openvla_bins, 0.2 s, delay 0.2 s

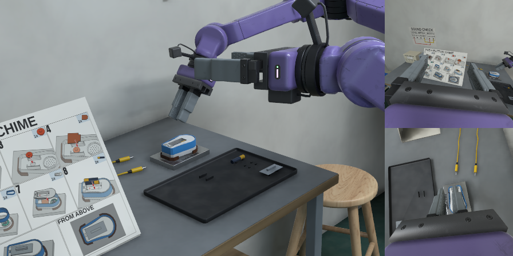R -34 -31 1580, -41 91 -9, -70 -24 67, 19. L 43 -89 908, -85 -9 53, 53 -18 83, 94. Base. Camera 684, -4 -93 -37

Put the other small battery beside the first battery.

160 133 127 138 130 118 52 128 128 128 128 128 128 255 128 128 128
